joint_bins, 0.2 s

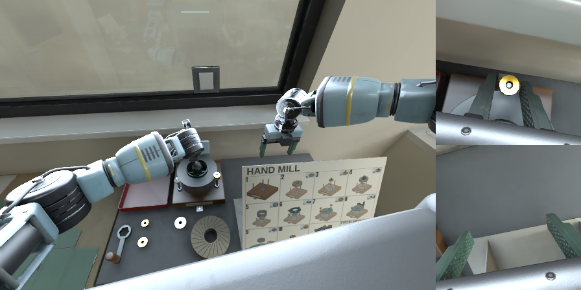R joints 113 48 -121 93 -82 69 -132, 485 -320 961, -2 -1 -100, -12 -99 1, 97. L joints 78 6 -86 73 35 -67 66, 593 -30 919, 59 -10 -80, -17 -99 0, 32. Torso joints 506. Base. Head -12 45. Camera 108 -16 1434, 69 -15 -71, -21 -98 0

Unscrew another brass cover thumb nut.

128 128 128 128 128 128 128 224 132 142 124 132 158 162 69 74 128 128 128 128 128 128
